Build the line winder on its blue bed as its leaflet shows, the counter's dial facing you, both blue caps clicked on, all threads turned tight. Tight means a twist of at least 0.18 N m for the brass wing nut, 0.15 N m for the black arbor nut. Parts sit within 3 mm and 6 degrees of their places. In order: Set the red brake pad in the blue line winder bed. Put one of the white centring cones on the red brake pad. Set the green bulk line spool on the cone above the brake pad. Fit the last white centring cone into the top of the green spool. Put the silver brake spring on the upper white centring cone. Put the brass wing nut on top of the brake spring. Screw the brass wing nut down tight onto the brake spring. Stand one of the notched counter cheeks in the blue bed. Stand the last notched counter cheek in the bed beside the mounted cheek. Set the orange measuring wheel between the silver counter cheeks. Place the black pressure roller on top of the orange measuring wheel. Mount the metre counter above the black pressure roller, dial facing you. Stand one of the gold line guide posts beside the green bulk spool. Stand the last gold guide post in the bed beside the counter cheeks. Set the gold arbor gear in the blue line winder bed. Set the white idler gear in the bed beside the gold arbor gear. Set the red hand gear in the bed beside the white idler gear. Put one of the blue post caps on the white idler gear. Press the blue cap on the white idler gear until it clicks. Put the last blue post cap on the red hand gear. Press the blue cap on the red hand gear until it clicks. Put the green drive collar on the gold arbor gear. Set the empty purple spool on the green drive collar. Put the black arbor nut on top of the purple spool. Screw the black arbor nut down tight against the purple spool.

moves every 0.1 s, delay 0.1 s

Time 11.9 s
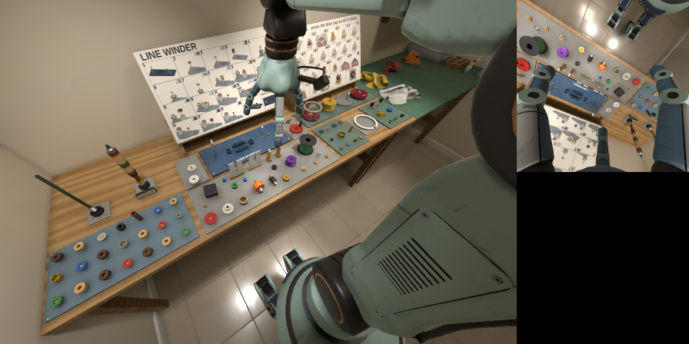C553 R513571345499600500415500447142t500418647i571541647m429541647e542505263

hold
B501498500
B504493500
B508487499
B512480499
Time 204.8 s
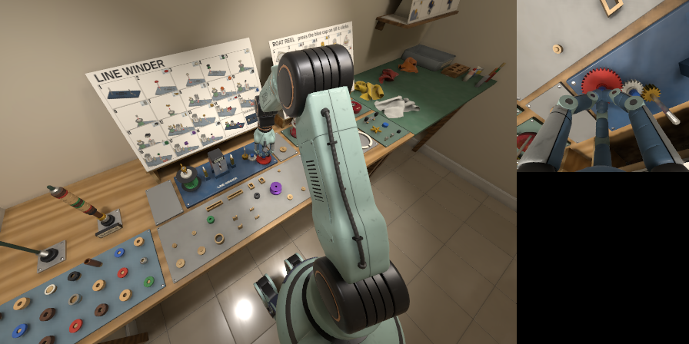C553 R509655394498600500413499550000t500492647i505502646m494502646e525539327

R498488495500498499500t500483500i515510500m486510500
R491481486500493499500t500478500i522514500m478514500
R482481473500487500500t500479501i521513502m479513502
R473485462500482500500
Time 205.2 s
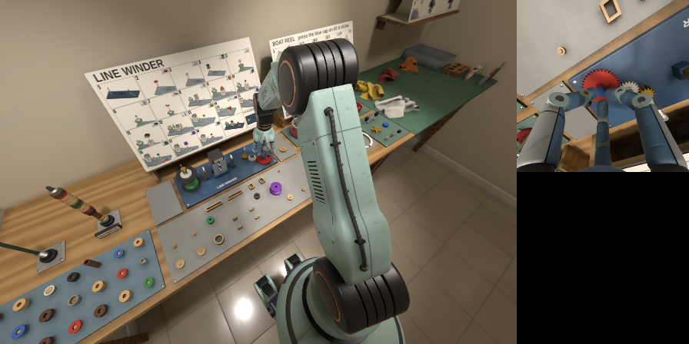C553 R507650390499600500411500546021t500479646i515509645m485509645e525536323

R468489454500479500500
R467493452500478500500
R468496453499477500500
R468498452499477500500
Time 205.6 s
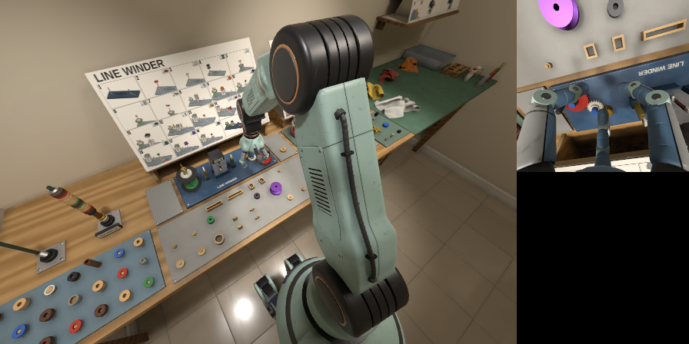C553 R494645372500600501402499518048t500468646i528516647m472516646e521526311

R467500452499477501500
R467502452499478501500
R467503452499478500500
R467504453500478500500
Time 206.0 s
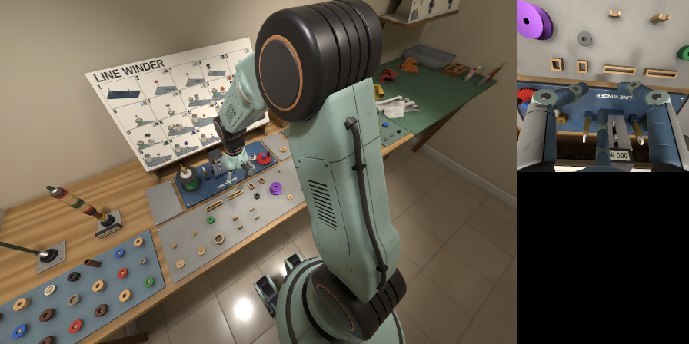C553 R480645351499600500401499483049t500468646i528516647m472516646e517522301

R468507453500478501500
R468510452499477501500
R469513455499479500500
R472517460499481500500
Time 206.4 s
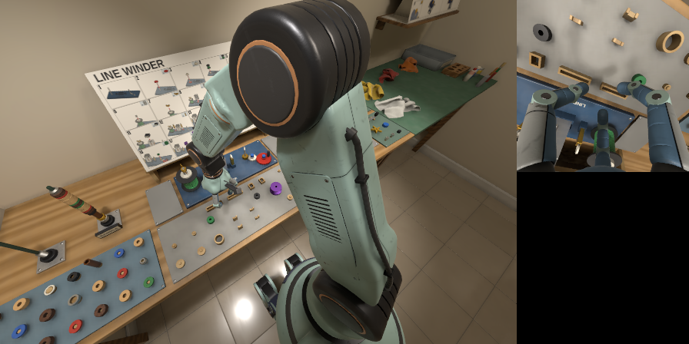C553 R465648331499600500413500452049t500468646i528516647m472516646e511521295

R478519469499485501500
R488519483500492501500
R495515493500497501500
R499508498
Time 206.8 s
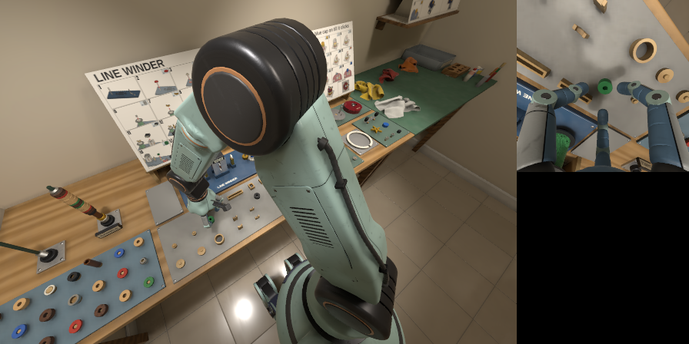C553 R456656317500600500425500434049t500468646i528516647m472516646e503524293

hold
hold
hold
R500506500t500504500i495497500m504498500
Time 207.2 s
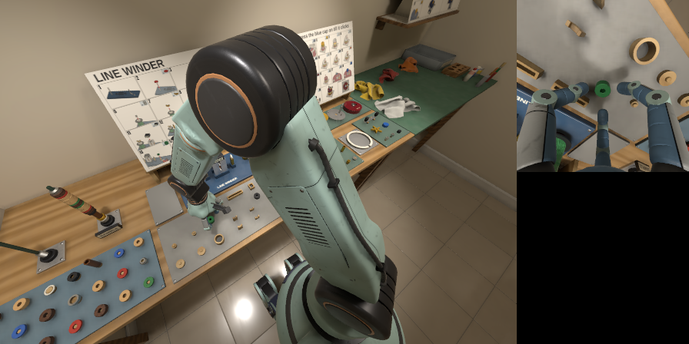C553 R456658317499600500426499433049t500468646i528516647m472516646e501525293

R500512500
R500513500t500504500m504498500
R500511500t500504500i495497500m504498500
R500508500t500504500i495497500m504498500
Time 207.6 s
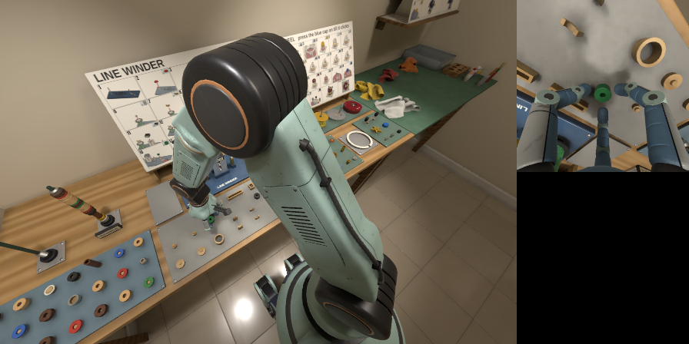C553 R456662317499600500425499433040t500472646i524514647m475515646e499527294

R500504500t500504500i495497500m504497500
Rt500504500i495497500m504497500
Rt500504500i495497500m504497500
Rt500504500i495497500m504498500
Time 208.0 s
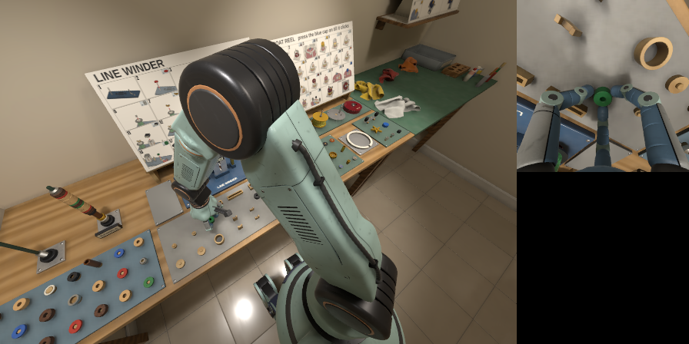C553 R456664317499600500425499433029t500477646i518511647m479512647e498528295

Rt500504500i495497499m504498500
Rt500501499i497498498m503498498
Rt500504498i493496496m507496497
Rt500508496i489493493m511494494
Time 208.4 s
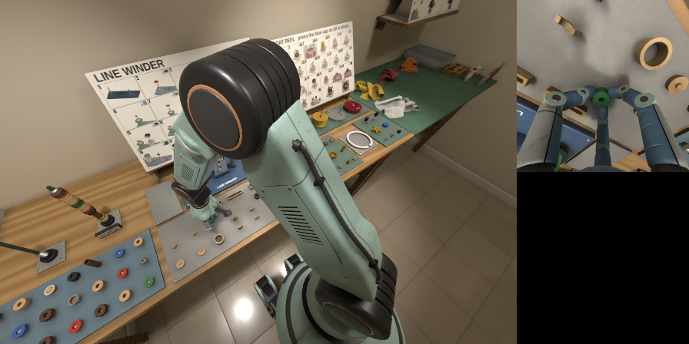C553 R456664317499600500425499433024t500478647i516509647m481510647e498528295

hold
R500498500i490494495
R502488502
R504478506500499499500
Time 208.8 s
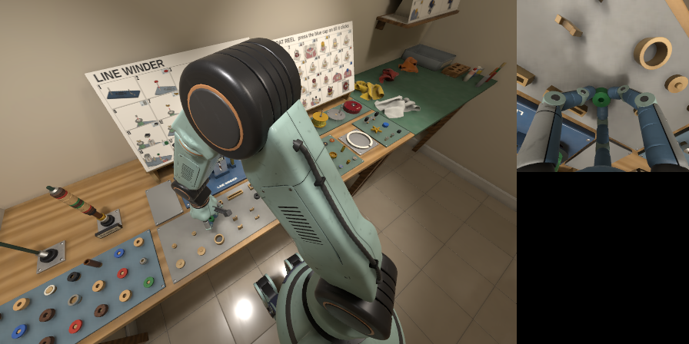C553 R456663317499600500426499433022t500479646i515508646m482510646e498528295

R512471517500498499500
R519468528500497500500
R523470535500497500500
R523475539500497500500
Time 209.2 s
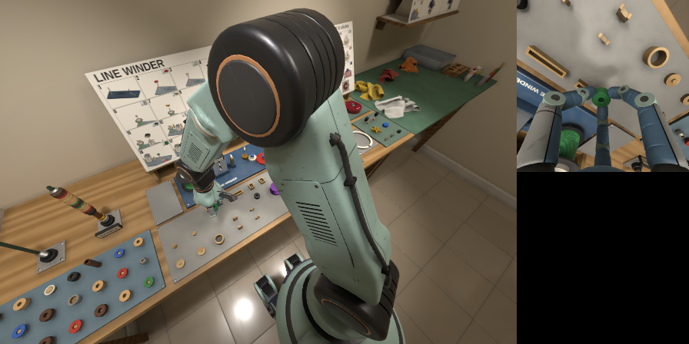C553 R462650326499600500428499431022t500479646i515508646m482510646e507522294

R521479542500496499500
R521481544500496499500
R520483545500496500500
R519486545500497500500
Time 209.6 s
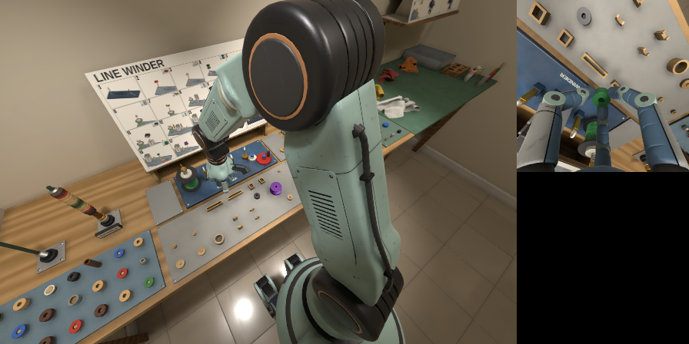C553 R472641344499600499432499427022t500479646i515508646m482510646e515520296

R518488546501497499500
R516489548501497499500
R515491549500497500500
R514493551500496500500
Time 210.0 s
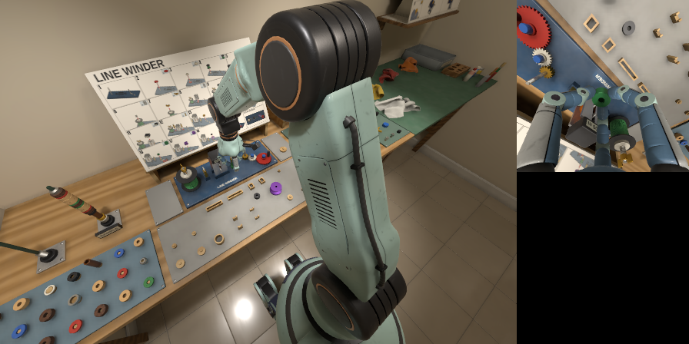C553 R479636364499600499436499424022t500479646i515508646m482510646e517522303

R513496551501496500500
R511499549501497500500
R509505545501497500500
R507511539
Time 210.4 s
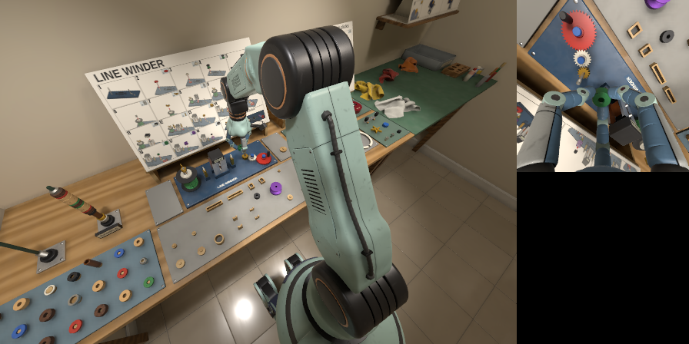C553 R485634386499600499440499420022t500479646i515508646m482510646e518530315

R505516525501499500500
R502516510
R500510502
hold
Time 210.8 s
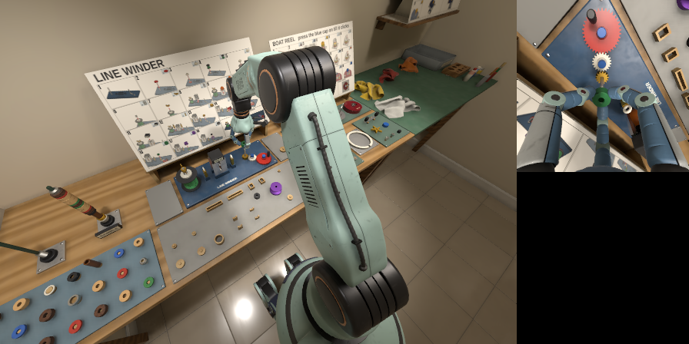C553 R487640395499600500441499419022t500479646i515508646m482510646e517539323

Rt500508497m509494496
hold
hold
R501501500
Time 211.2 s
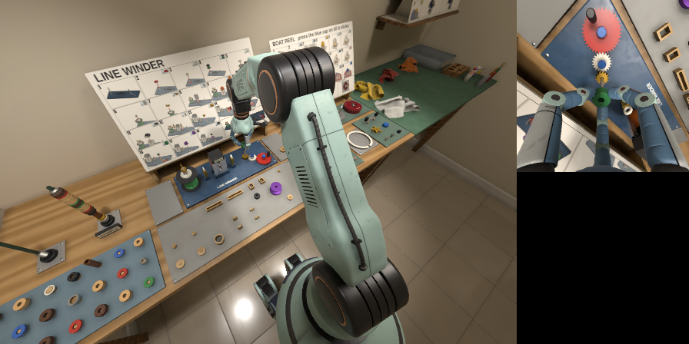C553 R487641395499600500441500419022t500479646i515508646m482509646e517539323

R501503499
R501505499
R500505500
R500505500
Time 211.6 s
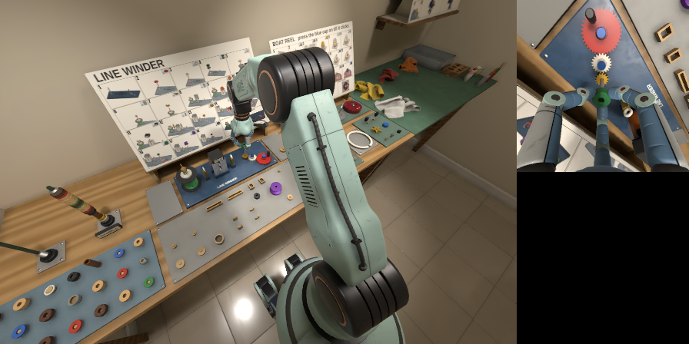C553 R487642395499600500441500419022t500479646i515508646m482509646e517539323

R500505500
hold
hold
hold
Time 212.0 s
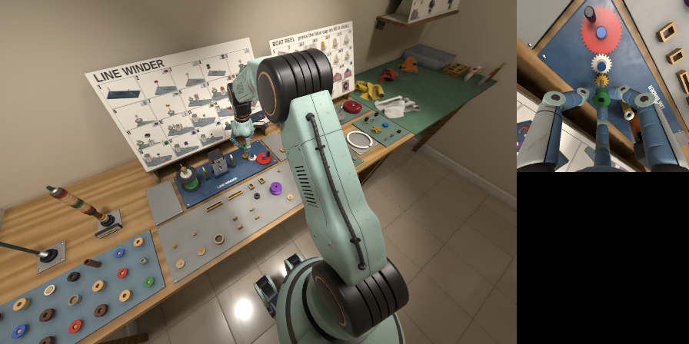C553 R487644395499600500441500419022t500479646i515508646m482509646e517540324

R500515500i491495496m510494495
R500529500
R500532500
R500525500
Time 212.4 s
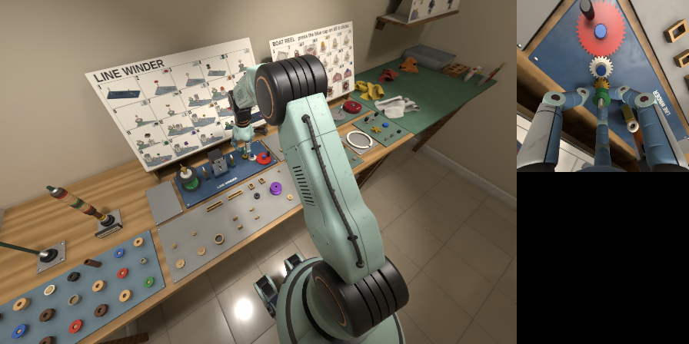C553 R487652395499600500441499419022t500479646i515509646m482509646e516543326

R500515499
hold
hold
Rt500506498i495496498m507496497
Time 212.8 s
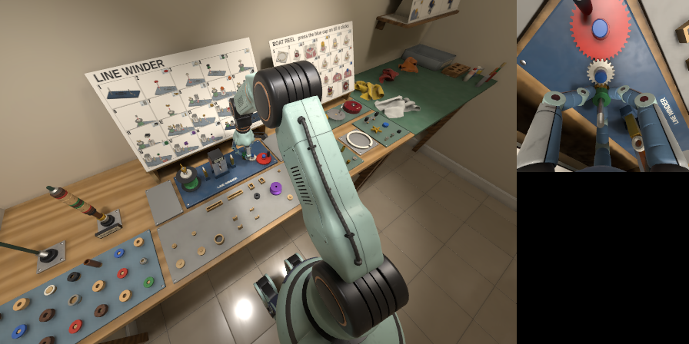C553 R487657395499600500441500419022t500479646i515509646m482509646e515546328

Rt500504498i496497498m505497498
Rt500502499i499499499m502499499
Rt500499500i501501500m499500500
Rt500497500i502502500m497501500
Rt500495500i504502500m496502500
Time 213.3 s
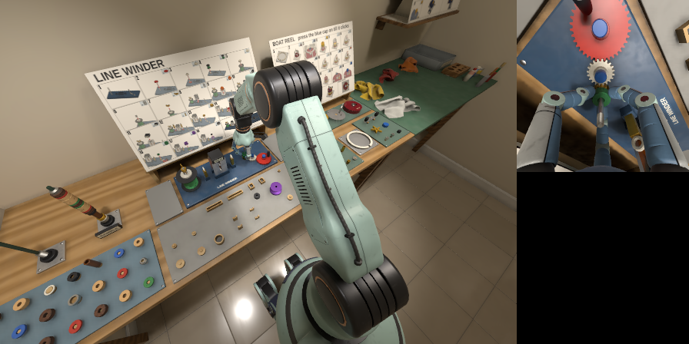C553 R487657395499600500441500419025t500478646i516509647m481510646e515546328

hold
Rt500499500i505503500
Ri504503500m499502500
R500498500t500500501
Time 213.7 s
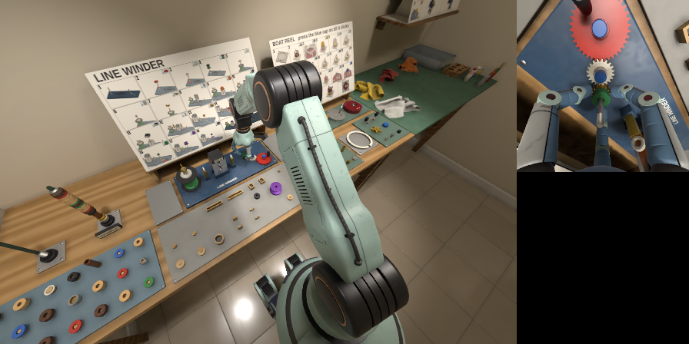C553 R487657395499600500441500419033t500474646i520511647m477512646e515546328

R500491500i502501500
R500482500t500499500
R500473500
R500468501
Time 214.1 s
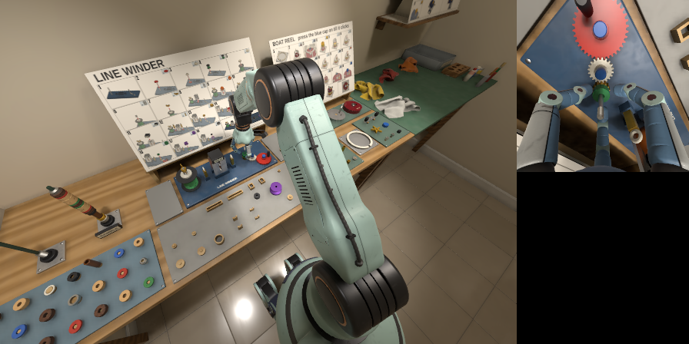C553 R487653395499600500441500419036t500474647i523513647m477513646e516544327

R500474501
R500483500
R500491500
hold
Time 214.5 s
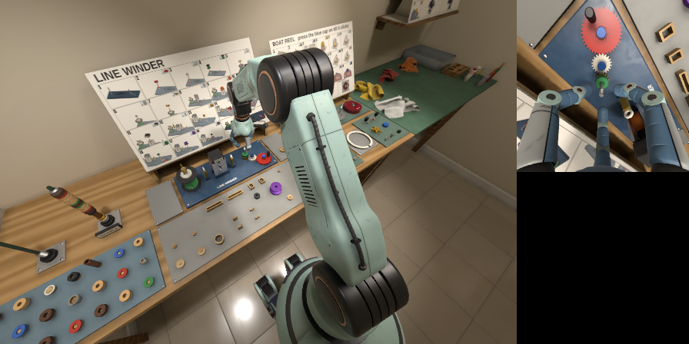C553 R487642395499600500441500419037t500473646i523513647m477513646e517539324

hold
hold
R506497491t500488500i511506500m489506500
R515494481t500484500i514508500m486508500
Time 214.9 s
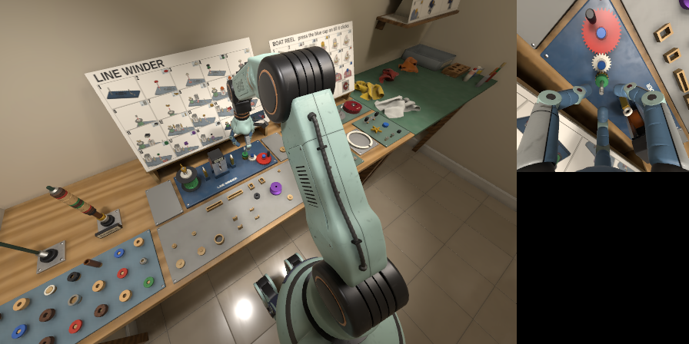C553 R487641394499600500441500419038t500473646i523513647m477513646e517539323

R526494468
R534497458500501500500
R538500452
R538504452499501499500
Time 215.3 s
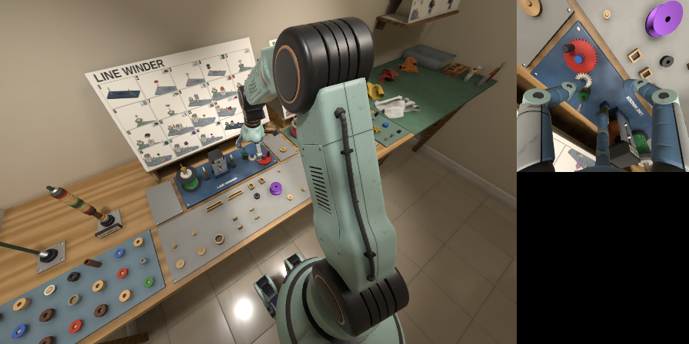C553 R499640379499600501440500420068t500458646i536521647m464521647e523528314

R537509453499501499500
R537513454
R533518458499501500500
R526523466
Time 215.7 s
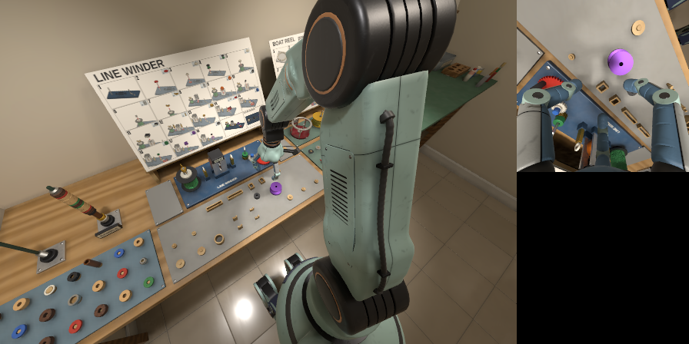C553 R515644359499600501439500421069t500457646i537521647m463521646e530518303

R516524479499501499500
R507520491
R502511498
hold
